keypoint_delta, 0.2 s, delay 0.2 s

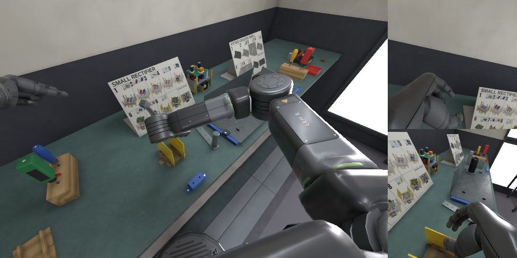R -87 478 429, -29 91 31, 73 0 69, 20, tips 15 30 124, 24 64 125, 6 65 125, -10 41 66, -22 39 59. L -401 246 381, 37 64 67, 87 0 -49, 21, tips 15 -22 124, 15 -73 126, 6 -44 74, -10 -41 66, -22 -39 60. Base. Head -16 47. Camera 628, 0 73 68, 100 0 0

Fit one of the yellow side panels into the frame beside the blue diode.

R500528503496500497503500503t500499500i500501500m500499500r500500500l500500500 L500500500496500503504500498t500500500i500500500m500500500r500500500l500500500 E500500
